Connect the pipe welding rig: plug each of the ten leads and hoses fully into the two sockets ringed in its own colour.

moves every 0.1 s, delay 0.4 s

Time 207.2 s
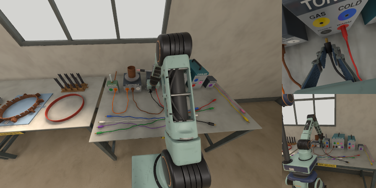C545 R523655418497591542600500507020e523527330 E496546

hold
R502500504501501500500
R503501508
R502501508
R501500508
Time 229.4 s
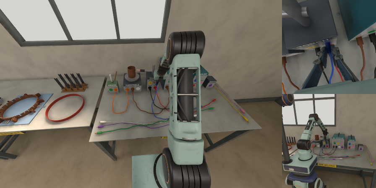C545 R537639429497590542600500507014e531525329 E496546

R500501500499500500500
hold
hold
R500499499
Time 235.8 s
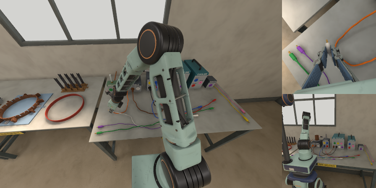C545 R447652366462590519546500589014e513518318 E496546

R547495548500530499500
R546496548501530499500
R540501544501526499500
R532507539501522499500
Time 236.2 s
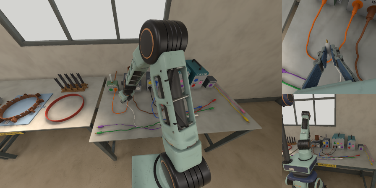C545 R465650385473591532578501563014e511517316 E496546

R521515533501516499500
R512519526501510499500
R507517517500505500500
R503511509500502500500
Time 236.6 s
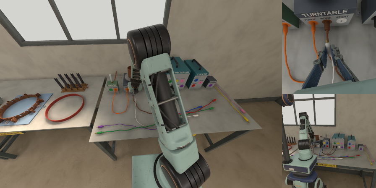C545 R485648405489591540597501525014e503521318 E496546

R501506504
hold
R500500500
hold
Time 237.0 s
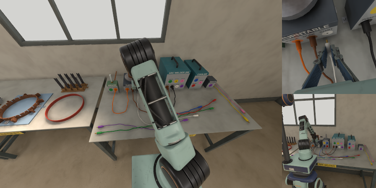C545 R492655417497591542600500508014e497530325 E496546

R500500500
R501500504501501500500
R503500507
R502500508
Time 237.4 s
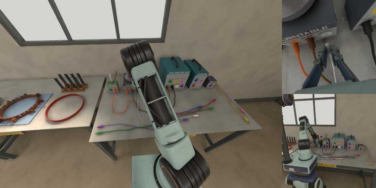C545 R492657418497591542600500507014e497532326 E496546

R501500507
R499501506
R499500507
R500500507
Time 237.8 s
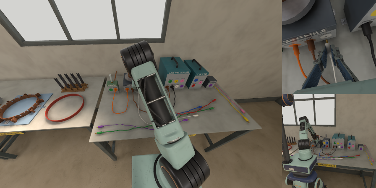C545 R493657420497590543600500506014e497532327 E496546

R500499509501500500500
R499499512503500500500
R500499515504500500500
R500497515505500501500
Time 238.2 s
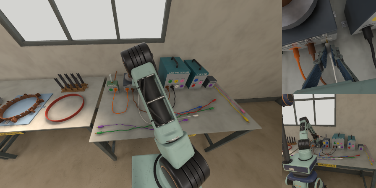C545 R493657422497591542600500506014e497534328 E496546

R500495519505501501500
R500495520506501500500
R501496518
hold
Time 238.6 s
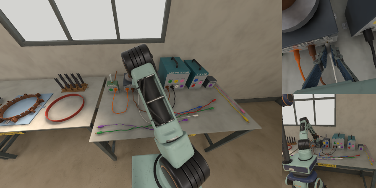C545 R492657425497590543600500507014e497535330 E496546

hold
R500498509502500500500
R500500502500500500512
R500500500500500500500
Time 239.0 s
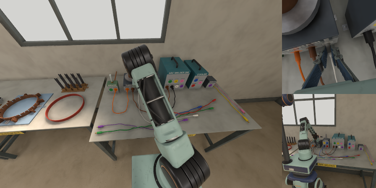C545 R492657426497590544600500506014e497536330 E496546

hold
hold
R500499499500500500500
R500496496
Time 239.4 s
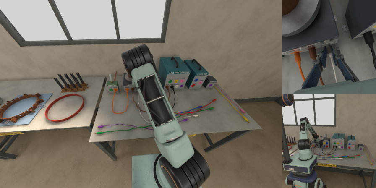C545 R492656425497590543600500506022e497536329 E496546

R499490492500499500500
R497482480500495500500
R493477467500490500500
R487479456500485500500
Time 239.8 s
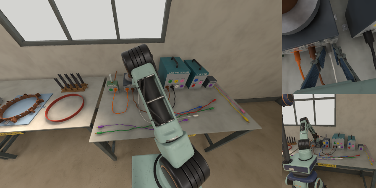C545 R492656425497590543600500506026e497535329 E496546

R480484449499480500500
R471492445499476500500
R465498445499474500500
R461503447499473500500
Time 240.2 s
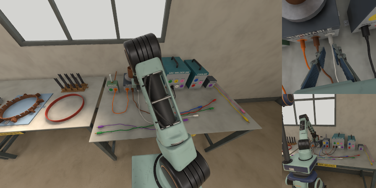C545 R489647412491590542598500520026e503523320 E496546

R458504446499472500500
R459504447499473501500
R459504447499473501500
R458504446499472500500
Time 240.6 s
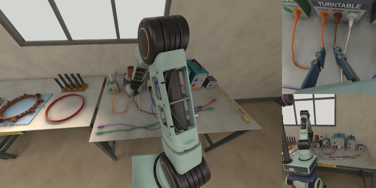C545 R477645391479590537586499550026e511515313 E496546

R458504446499472500500
R459505447499472500500
R460505448499473501500
R460505447499473501500
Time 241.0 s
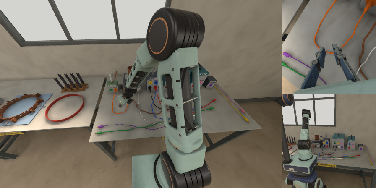C545 R459647367466590526559499581026e517512312 E496546

R461505449499474500500
R465505455499478500500
R472506463499482500500
R482505475499488501500
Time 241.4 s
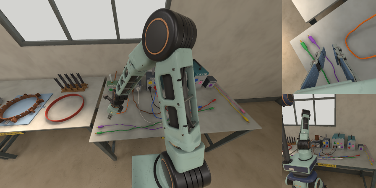C545 R439649342458591508517499599026e513514313 E496546

R489504485500493501500
R495502494500497500500
hold
hold
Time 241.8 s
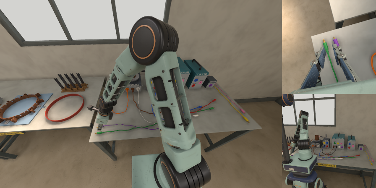C545 R427651326458591496490500600026e507517314 E496546

hold
R500505500
R500512500
R499521501
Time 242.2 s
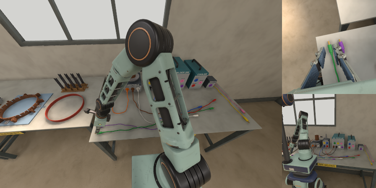C545 R425652324459591494486500599026e505518315 E496546

R499526501
R500524499
R501518499
R500511500
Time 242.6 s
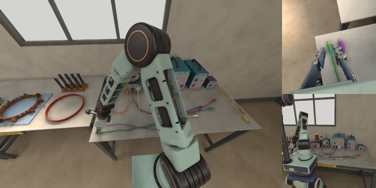C545 R425656324458591494487500599026e504519316 E496546

R500506500
R500502500
hold
R500501500500499500474
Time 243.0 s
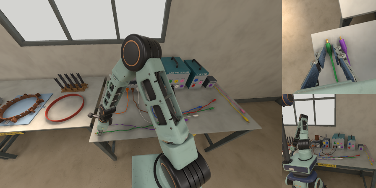C545 R425665324458591494486500599026e500526322 E496546

hold
hold
hold
hold
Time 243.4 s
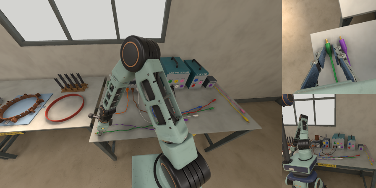C545 R425666324458591495486500599026e499527323 E496546

hold
hold
hold
R500496501500501500500
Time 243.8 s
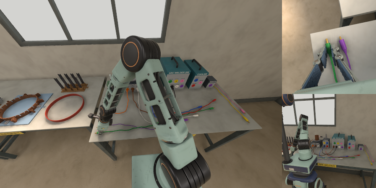C545 R425666324458591494486500599015e499527323 E496546

R500490504500503500500
R500481514500509500500
R499476525500516500500
R498476539500524500500
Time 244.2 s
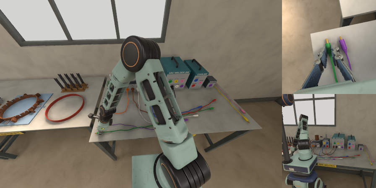C545 R425666324458591494486500599014e499527323 E496546

R498479550500530500500
R498485557500532500500
R498490560501533500500e469499475
R498494561501534499500e461506475
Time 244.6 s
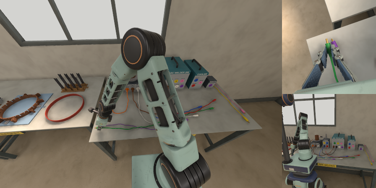C545 R425657332458591502504500600014e501522318 E496546

R498495561501534499500e457512476
R499495561501534499500
R499494561502533500500
R498494561502533500500
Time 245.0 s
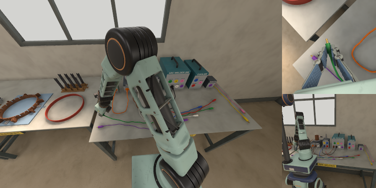C545 R424652356463591520549501587014e494519309 E496546

R499496560501533499500
R498501555501529499500
R498506549502524500500
R499513539502517500500
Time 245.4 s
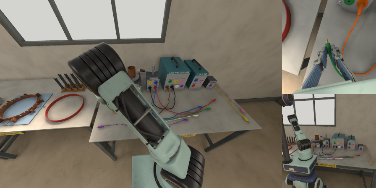C545 R424649383477591535585501553014e476526301 E496546

R500517529501511500500
R500515519501506500500
R500510512501503500500
R500504505
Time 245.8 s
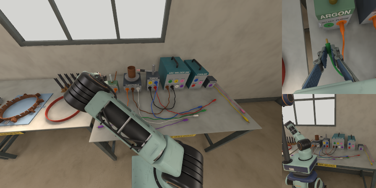C545 R423651406495591541599500513014e460550305 E496546

hold
hold
R500500500
hold
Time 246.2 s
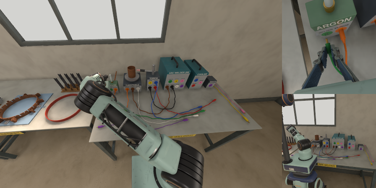C545 R423655412498591542600500507014e459557309 E496546

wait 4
R502500503
R504500507
R503500508
R501500506
R500500505
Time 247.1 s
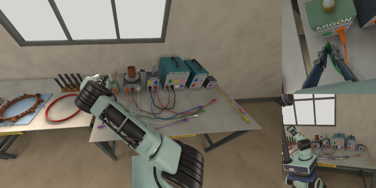C545 R423655412497591542600500507014e459558309 E496546

R500500506
R500500509
R500500511
R500500513501500501500
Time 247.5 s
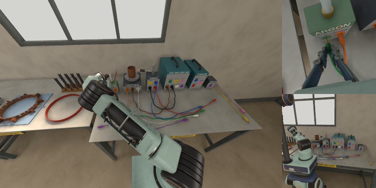C545 R424655416497591542600500507014e460559312 E496546

R501499516503500501500
R501499516504500501500
R502498519505500501500
R502498521506500501500
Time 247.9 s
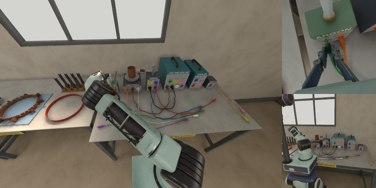C545 R424655418498591541600500507014e461561315 E496546

R502497521
R502497521
hold
hold
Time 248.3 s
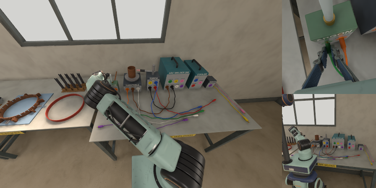C545 R424655420497591542600500507014e461562317 E496546

R501499509502501500500
R500500502500500499512
R500501501500500500500
R500501501
R500501499500500500500
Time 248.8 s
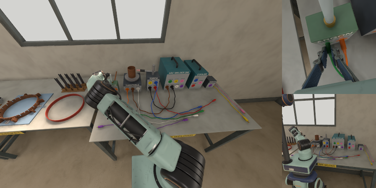C545 R424655421497590542600500507014e462563317 E496546

R500499498
R501495497
R502489494500501500500e497491491
R507478488500503500500e496481484
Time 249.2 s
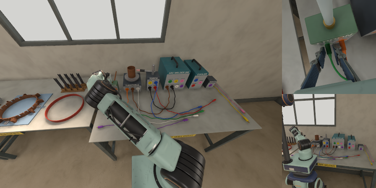C545 R424655420497591542600500507026e462563316 E496546

R513468482500505500500
R521460476500507500500
R528457472500509500500
R536465474500511499500
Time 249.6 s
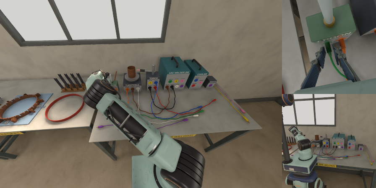C545 R425653419497591542600500507026e461560315 E496546

R545475477499511499500
R553489482499511499500
R559499486499512499500
R562505488500512499500e509485491
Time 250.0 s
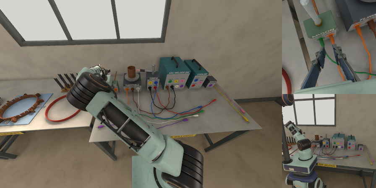C545 R435635408501591542600501495027e463540299 E496546

R563506488500511499500e510487494
R564507487500512499500e512487498
R564507488499512500500e513488502
R563507488499511500500
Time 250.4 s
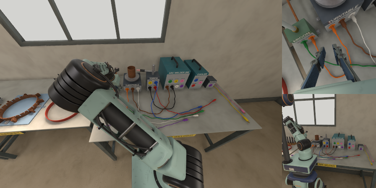C545 R455631401508591541598501481027e467531294 E496546

R562506488500511499500
R563507488500512499500
R563507488499512499500
R563507488499511500500
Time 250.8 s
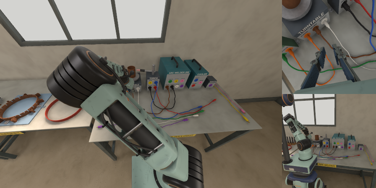C545 R482634395514591539593501464027e473525293 E496546

R562506488500511500500
R563507488500511499500
R562507488500511499500
R562507488500511499500
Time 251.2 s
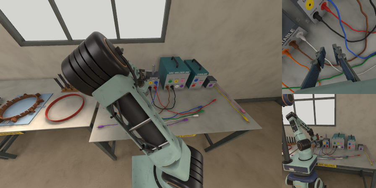C545 R510637390521591536586500449027e480521297 E496546

R563506487500512500500
R563507487500512500500
R563507488500511499500
R563507488499511499500e529504522
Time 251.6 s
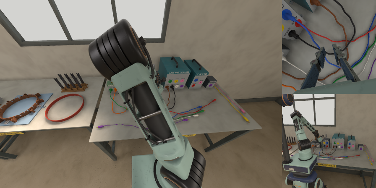C545 R540640384527591532575500434027e493517306 E496546

R561506488500511500500e530505521
R562507488500511500500e534506521
R563507488500511500500
R562507488500511499500
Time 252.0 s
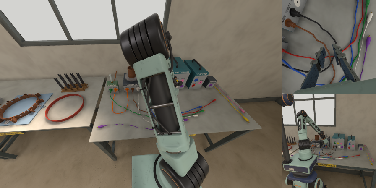C545 R565643379532591527564500423027e504517313 E496546

R561507488500511499500
R556507489500510500500
R550508490500509500500
R543508492501507499500
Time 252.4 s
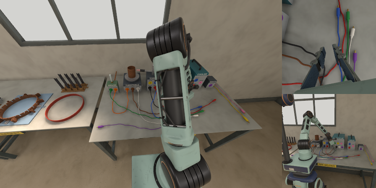C545 R595647374536591521549500413027e523520323 E496546

R534508494501505499500
R524506495500504500500
R515504497500503500500
R506502499
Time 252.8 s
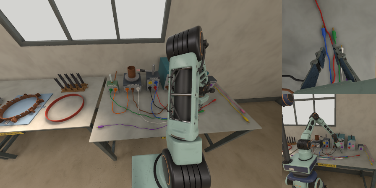C545 R619650369539591515536500407027e537526329 E496546

R502500500
hold
hold
R503502502
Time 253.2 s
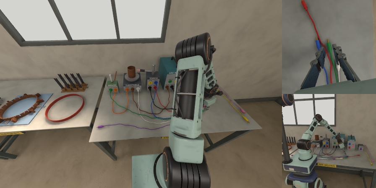C545 R628653367539591513531500405027e542529331 E496546

R508505504
R515511506
R518515507500500500497
R515518506
R510519504
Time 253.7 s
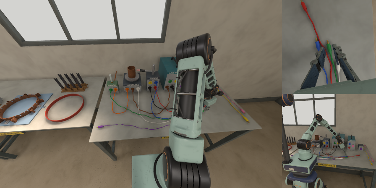C545 R629653367540591513531500405027e543529332 E496546

R504518502
R501515501
R500510500
R500505500
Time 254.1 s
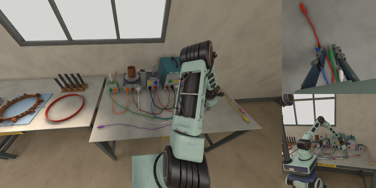C545 R635659370540591513531500405024e549535335 E496546

hold
hold
R497502499
R493502498
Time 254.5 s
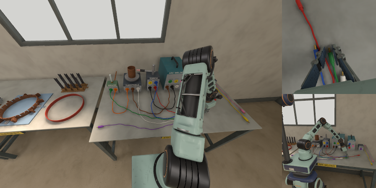C545 R637665370540591513531500405023e553539337 E496546

R487502496
R483502495
R484502495
R488503496
